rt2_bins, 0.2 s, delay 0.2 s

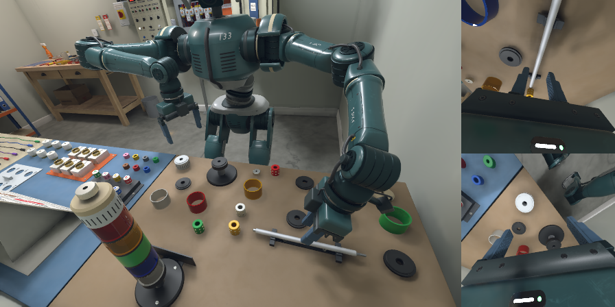R 359 -30 150, -1 1 -100, -91 42 2, 110. L 567 401 69, 2 -34 -94, 100 6 0, 36. Base. Camera 857 391 500, -71 -37 -60, -37 92 -13

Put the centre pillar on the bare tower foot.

0 128 128 128 128 128 128 0 127 128 125 128 128 128 171 128 128 128
